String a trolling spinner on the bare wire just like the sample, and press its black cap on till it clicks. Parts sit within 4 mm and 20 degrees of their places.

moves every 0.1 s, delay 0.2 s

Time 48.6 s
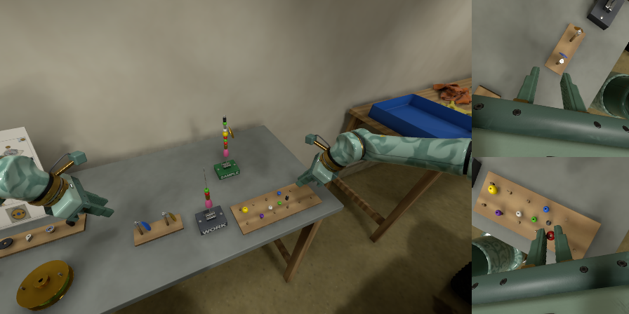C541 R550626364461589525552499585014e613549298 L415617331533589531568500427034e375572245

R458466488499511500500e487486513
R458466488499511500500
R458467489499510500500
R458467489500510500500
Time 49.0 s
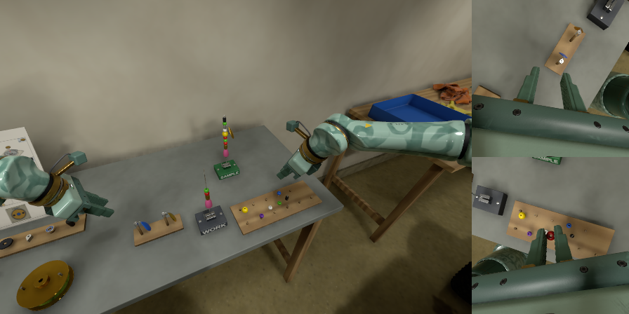C541 R534614360464589530563500578014e610545302 L415617331533589531568500427034e375572245

R458466488500511500500
R458467488500511500500
R456469488500511500500
R455473488500511500500
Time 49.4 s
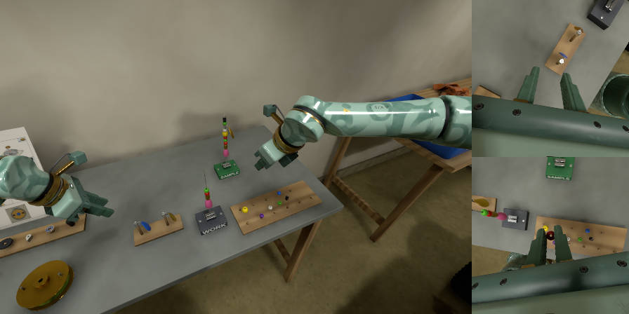C541 R514598355470588536576499565014e597538311 L415617331533589531568500427034e375572245

R453477487499509500500e456481516
R451482486500506501500
R453491486
R458498487
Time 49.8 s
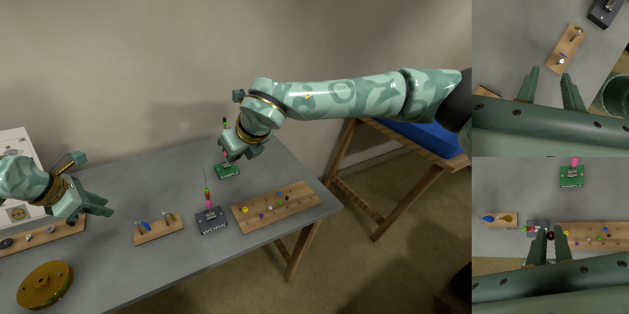C541 R497589351474589539583500555014e584532316 L415617331533589531568500427034e375572245

R470501491
R482502494
R492501497
R498500499500500500500
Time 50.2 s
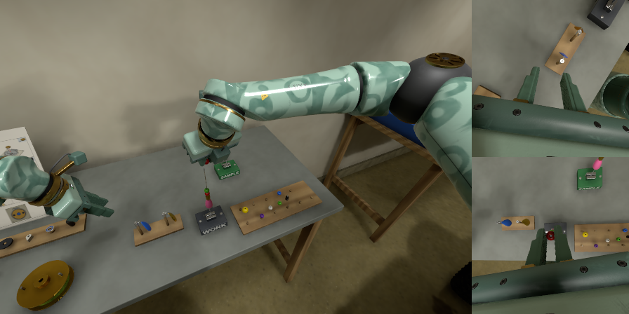C541 R481588347475588539584500554014e568530320 L415617331533589531568500427034e375572245

hold
hold
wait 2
R501502500
R501504500
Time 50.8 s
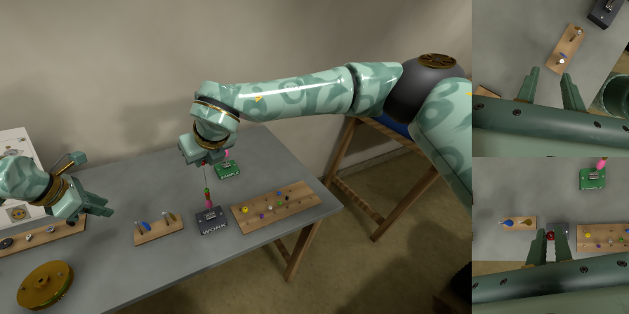C541 R480588346475588539584500554014e565530320 L415617331533589531568500427034e375572245

R500506500
R500505499
R500505499
R501505499
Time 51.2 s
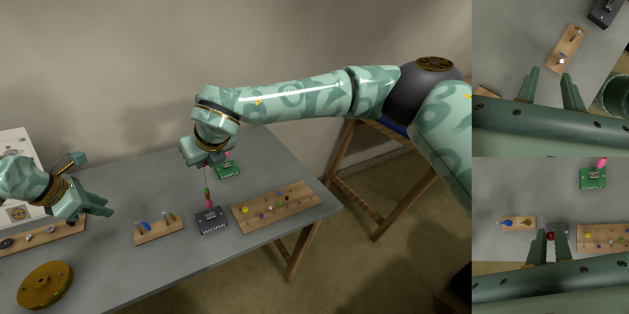C541 R480590346475588539584500554014e565532320 L415617331533589531568500427034e375572245

R501506500
R500505500
R500503500
hold
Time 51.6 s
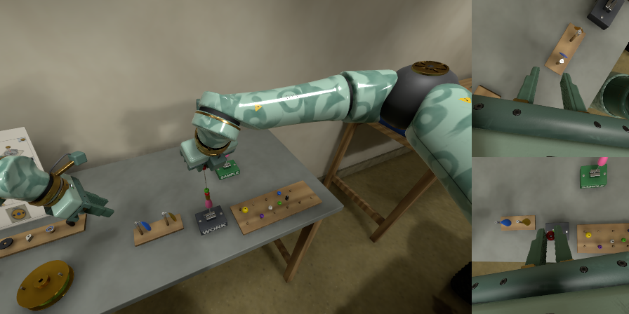C541 R480593346475588539584500554014e565533320 L415617331533589531568500427034e375572245

hold
R500499499
R500500499
R500504499
R500510499
R500519500
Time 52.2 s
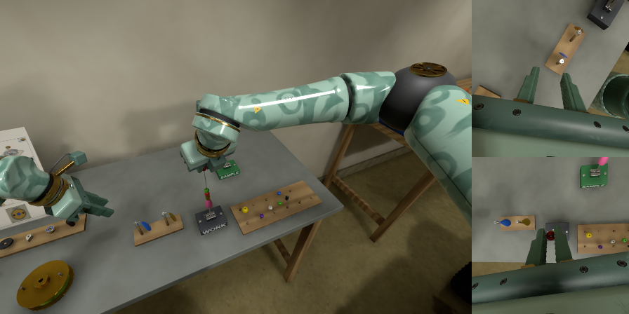C541 R480593346475588539584500554014e565534321 L415617331533589531568500427034e375572245

R500527500
R500531500
R501530499
R500523499
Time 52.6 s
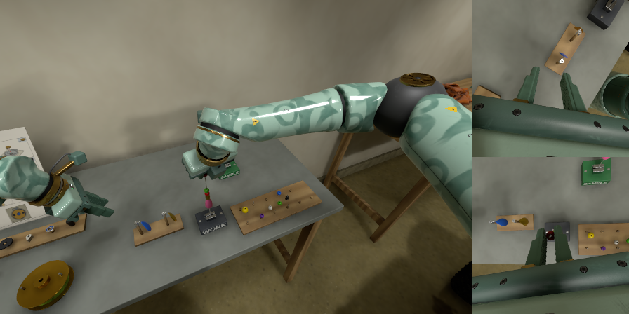C541 R480603346475588539584500554014e564540321 L415617331533589531568500427034e375572245

R500515499500500500513
R500506500
hold
hold
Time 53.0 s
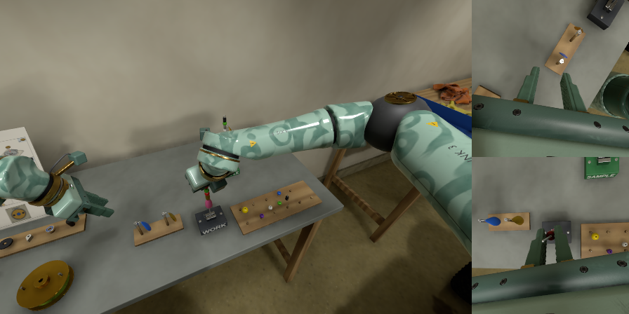C541 R480611346475588539584500554027e564545321 L415617331533589531568500427034e375572245

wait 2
R504500494
R509501489500500500505
R518506484500499500500
R527513484500497500500
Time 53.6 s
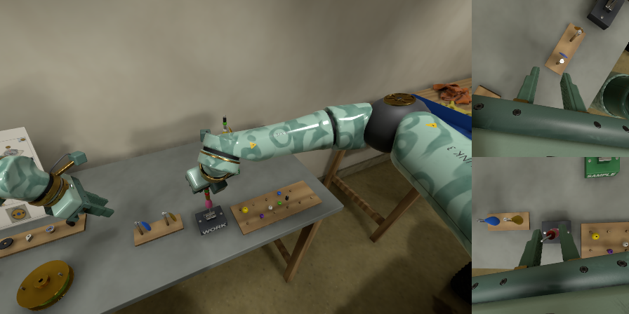C541 R481612345475588539584500554027e564545321 L415617331533589531568500427034e375572245

R532524496500492500500
R533533512500488500500e534514492
R533538521499487500500
R531537522499487500500
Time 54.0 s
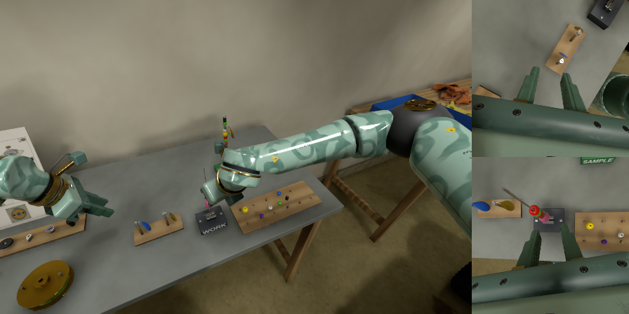C541 R490617341473588538581500559032e574547319 L415617331533589531568500427034e375572246

R529534521500488500500
R525530518501490500500
R519522513500493500500
R511513508500496500500
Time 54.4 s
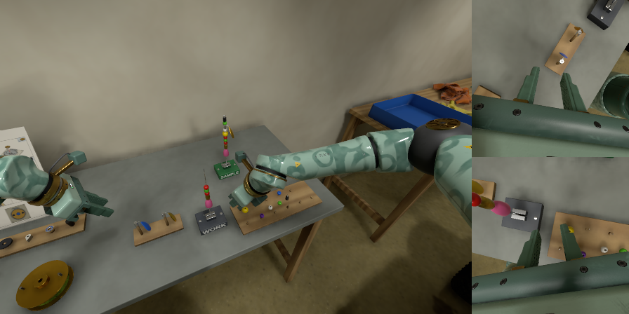C541 R505634350466589531567500575032e587555314 L415617331533589531568500427034e375572245

R505505504
hold
hold
hold
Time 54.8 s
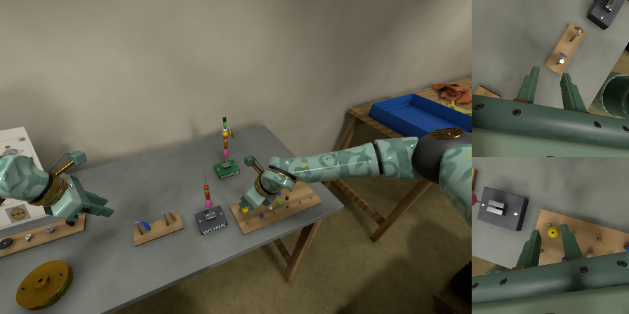C541 R509640353464589529562500578032e588556314 L415617331533589531568500427034e375572245

R500504500
R500510500
R500518499
R499522499
R500520500e492509500
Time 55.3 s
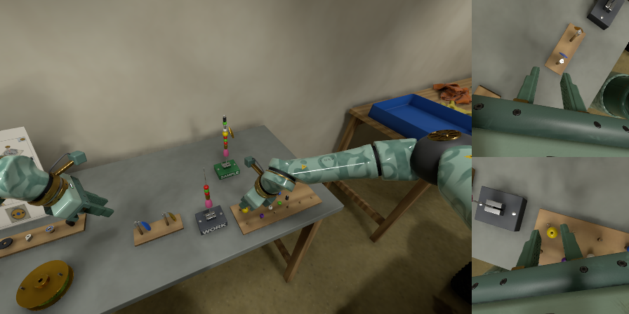C541 R509641353464589529563500578032e587557314 L415617331533589531568500427034e375572245

R500515500e494506500
R500511500
R500509499
R500504500
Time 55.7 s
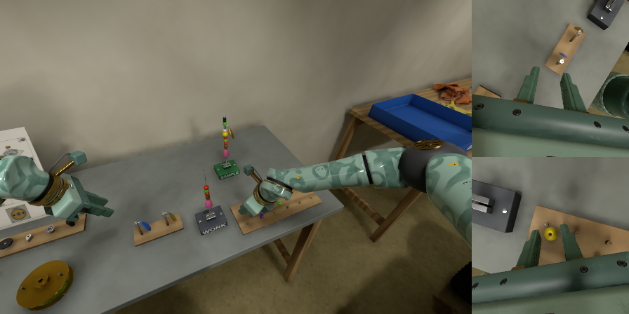C541 R509651353464589529563500578032e584563313 L415617331533589531568500427034e375572245

hold
hold
R500499499500500500484
hold
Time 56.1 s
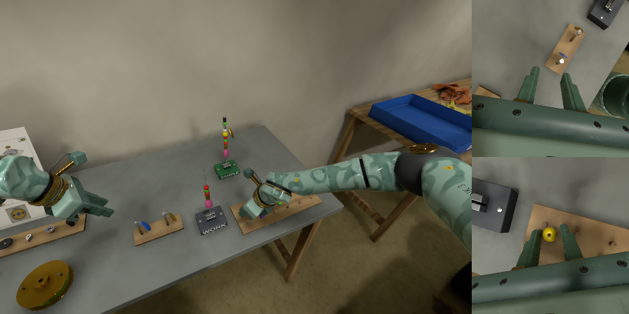C541 R509652354464589529563500578032e584564313 L415617331533589531568500427034e375572245

hold
hold
hold
R500500500500500500495
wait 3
R501494499
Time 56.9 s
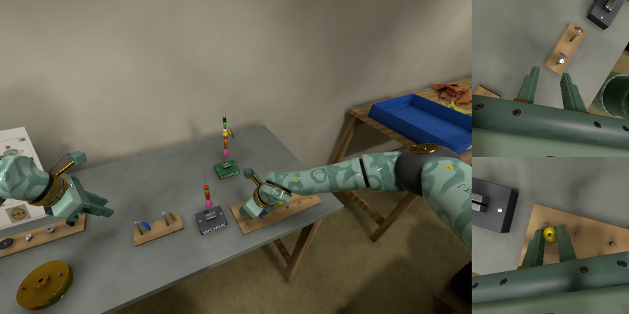C541 R509652353464589529563500578021e584564313 L415617331533589531568500427034e375572245

R501486499
R500474500
R498463500
R496454498500503500500
R493449497500506500500e504471504
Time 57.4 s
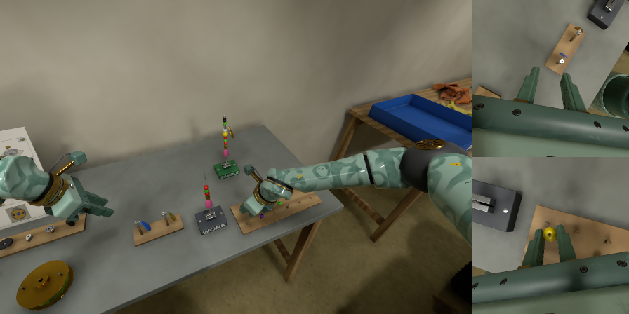C541 R509647353464589529563500578021e586560313 L415617331533589531568500427034e375572245

R491447497499508499500
R490447497499509499500
R490447497500509500500
R489447497500509500500
